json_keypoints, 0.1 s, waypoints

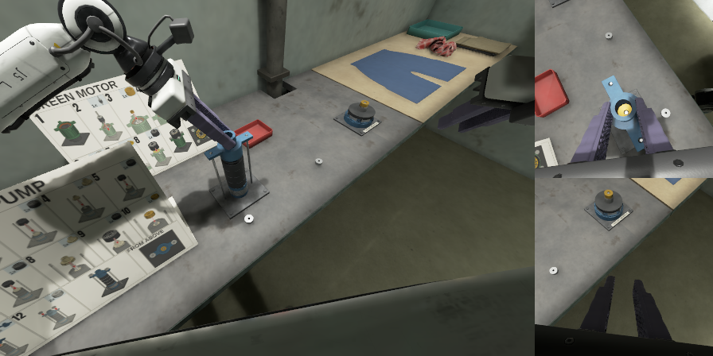R 409 -446 282, 52 -23 -82, -41 -91 -1, 28. L 503 26 231, 8 -51 -86, -99 -15 0, 35. Base. Camera 144 -12 528, 60 -10 -79, -16 -99 0
{"right": {"points": [346.5, -418.5, 380.2, 419.2, -423.9, 281.9, 399.5, -467.9, 281.6]}, "left": {"points": [494.3, 86.8, 333.8, 476.2, 21.2, 231.2, 530.8, 29.8, 230.9]}, "base": [0.0, 0.0, 0.000]}

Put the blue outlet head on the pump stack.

{"right": {"points": [346.6, -418.9, 380.4, 419.1, -423.5, 281.9, 400.1, -467.7, 281.7]}, "left": {"points": [493.7, 86.5, 330.6, 480.1, 22.4, 227.6, 524.8, 29.0, 227.5]}}
